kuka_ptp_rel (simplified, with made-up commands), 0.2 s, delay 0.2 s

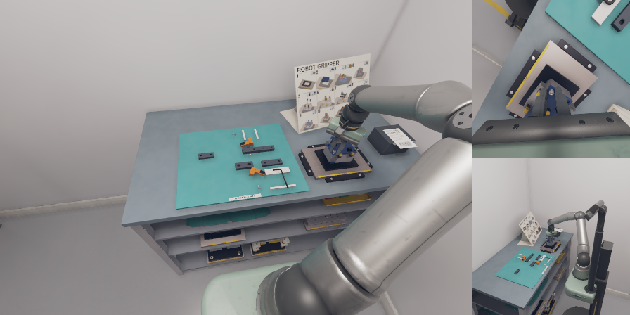R joints 70 40 49 96 -34 61 -141, 475 -317 103, 0 0 -100, 75 66 -1, 15. Torso joints 531. Base. Head -9 49. Camera 9 138 660, 65 -10 -75, -15 -99 0

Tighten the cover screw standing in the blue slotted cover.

PTP_REL {A1 0.03, A2 0.10, A3 0.10, A4 -0.07, A5 -0.10, A6 0.09, A7 -0.71}
GRIP(0.0)
